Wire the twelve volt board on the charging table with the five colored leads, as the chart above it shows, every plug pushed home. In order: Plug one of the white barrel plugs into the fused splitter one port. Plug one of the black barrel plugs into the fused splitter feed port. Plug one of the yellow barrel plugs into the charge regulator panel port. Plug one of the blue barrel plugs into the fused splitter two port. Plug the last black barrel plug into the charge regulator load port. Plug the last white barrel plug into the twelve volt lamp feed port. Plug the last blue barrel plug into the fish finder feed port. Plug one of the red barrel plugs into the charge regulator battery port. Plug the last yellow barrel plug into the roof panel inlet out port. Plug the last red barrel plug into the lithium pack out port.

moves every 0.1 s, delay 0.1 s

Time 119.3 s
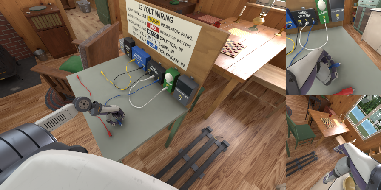C550 R650514266500600500541500591096t515488623i521606624m504606625r487607622l472604602e620509178 L468649324535586463428499431001t518467607i519446609m507455563r490458557l478459551e381598265 E524550

L533477506501476501500t500496496r500499499e514521493
L544482508501473501500t501495496i502512492r500499499e532542494
L549486511501473501500t501492494i500514490e551555496
L551488512501473501500t502491494i501516489
L551488511501473502500t501489493i504517488m500500501
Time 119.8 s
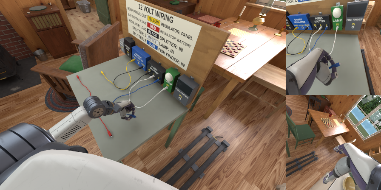C550 R650513266500600500541500591096t515488623i521606624m504606625r487607622l472604602e620509178 L486639328544587480460499408002t518467607i518446609m507455562r490457556l478458550e393613262 E524550

L551488511501473502500t501487491i504518486
L551488511501473502500t502485490i505520485
L552489511500473502500e582522513
L553490511500473502500e570509528
L550492512500474503500t501486491e559499540
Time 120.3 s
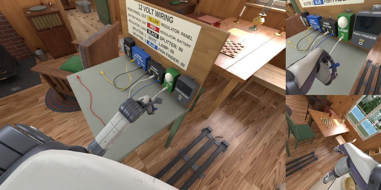C550 R650514266500600500541500591096t515488623i521606624m504606625r487607622l472604602e620509178 L513633335547588503508499400001t518467607i519446609m507455563r490457555l478458550e435633265 E524550

L546494512500475502500e557494535
L538500512500477502500e553493519
L530506510500481501500e544493506
L522510509500484501500t501487492i504518487e530493507
L515512508500487501500t501489493i504516488m500500499e518493512
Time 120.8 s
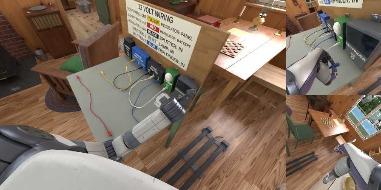C550 R650514266500600500541500591096t515488623i521606624m504606625r487607622l472604602e620509178 L536632342538590522551500414001t518467607i519446609m507455563r490457555l478458550e464631279 E524550

L508508506500493501500t500492495i503515490e509496509
Lt500496496i503511492e503499503
hold
hold
hold
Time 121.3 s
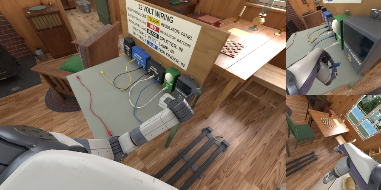C550 R650514266500600500541500591096t515488623i521606624m504606625r487607622l472604602e620509178 L539635344534590526559501419002t518467607i519445609m507455562r490457555l478458550e469629282 E524550

L500501500
hold
hold
L505499505e500496511
L511499510499502500500e502492521
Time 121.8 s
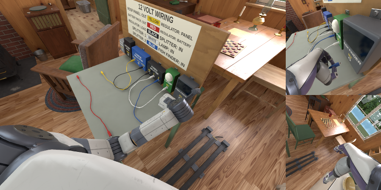C550 R650514266500600500541500591096t515488623i521606624m504606625r487607622l472604602e620509178 L539635345535590526559500419002t518467607i519445609m507455562r490457555l478458550e469629282 E524550

L513498512499503501500t500495496i503513492m500500501e505491520
L512499511499503501500e508493513
L510499508e507494510
L508499506e504494510
L507499505e502494511
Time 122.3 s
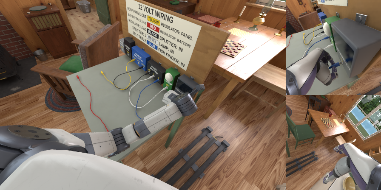C550 R650514266500600500541500591096t515488623i521606624m504606625r487607622l472604602e620509178 L545635350534591523556500417002t518467607i519445609m507455563r490457555l478458550e471626290 E524550

L506500504e502495510
L505499503t500493495i503515490e502497506
Lt501491494i504516488
Lt501489493i504518487
Lt502487492i505520485
Lt502485490i505521483
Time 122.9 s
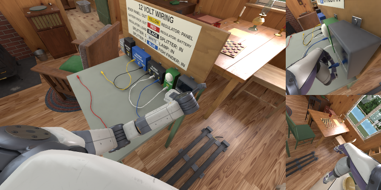C550 R650513266500600500541500591096t515488623i521606624m504606625r487607622l472604602e621509178 L547634351534591523556500417001t517466606i519445609m507455563r490457555l478458550e472624294 E524550

Lt502484490i505522483
hold
L505501501
L507501501
L509501502e504496505
L510500503e503495509
L510500504e503494510
